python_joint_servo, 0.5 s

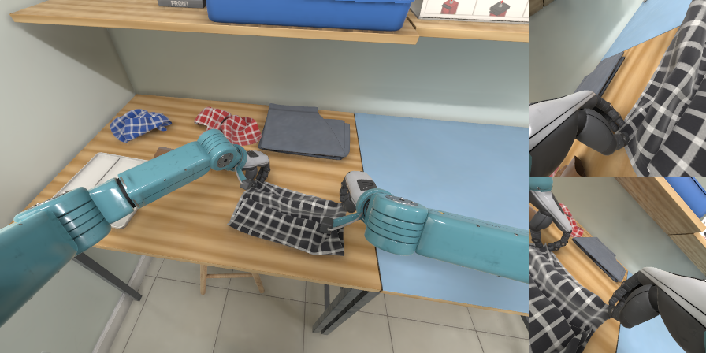R joints 67 40 -85 123 11 -84 85, 501 -127 876, 25 0 -97, 97 0 25, 0, tips 16 41 122, 22 56 125, 4 55 124. L joints 58 25 -61 78 44 -53 14, 599 101 794, 2 0 -100, -85 53 -2, 12, tips 16 -35 122, 21 -61 124, 4 -63 124. Torso joints 280. Base. Head 9 49. Camera 155 12 1332, 65 10 -75, 15 -99 0
right.servo_j([1.171, 0.704, -1.477, 2.149, 0.186, -1.460, 1.479])
right.gripper.move(0.000)
right.move_thumb(0.016, 0.041, 0.122)
right.move_index(0.022, 0.056, 0.125)
right.move_middle(0.004, 0.055, 0.124)
left.servo_j([1.010, 0.438, -1.068, 1.363, 0.763, -0.921, 0.250])
left.gripper.move(0.012)
left.move_thumb(0.016, -0.035, 0.122)
left.move_index(0.021, -0.061, 0.124)
left.move_middle(0.004, -0.063, 0.124)
torso.move(0.280)
base.move(0.000, 0.000, 0.000)
head.move(0.151, 0.851)

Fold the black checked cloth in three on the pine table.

right.servo_j([1.172, 0.703, -1.477, 2.148, 0.187, -1.459, 1.478])
right.move_thumb(0.017, 0.054, 0.117)
right.move_index(0.021, 0.045, 0.120)
right.move_middle(0.005, 0.052, 0.123)
left.servo_j([1.002, 0.438, -1.070, 1.356, 0.762, -0.913, 0.246])
left.gripper.move(0.000)
left.move_thumb(0.016, -0.046, 0.120)
left.move_index(0.020, -0.053, 0.122)
left.move_middle(0.004, -0.058, 0.123)
